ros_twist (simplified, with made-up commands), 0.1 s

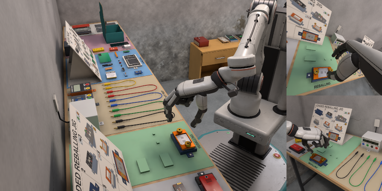R 601 -17 114, 18 -14 -97, 48 -85 21, 70, tips 21 21 177, 34 112 178, 9 113 178, -14 57 93, -30 55 85. Base. Camera 1254 452 721, -59 -61 -53, -70 71 -4

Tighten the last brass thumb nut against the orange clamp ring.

twist: {linear: {x: -0.020, y: -0.044, z: 0.024}, angular: {x: -0.15, y: -0.08, z: 0.66}}
gripper: {position: 0.070}
thumb: {thumb_x: 0.000, thumb_y: 0.000, thumb_z: 0.000}
index: {index_x: 0.000, index_y: 0.000, index_z: 0.000}
middle: {middle_x: 0.000, middle_y: 0.000, middle_z: 0.000}
ring: {ring_x: 0.000, ring_y: 0.000, ring_z: 0.000}
little: {little_x: 0.000, little_y: 0.000, little_z: 0.000}
cmd_vel: {linear: {x: 0.000, y: 0.000}, angular: {z: 0.00}}
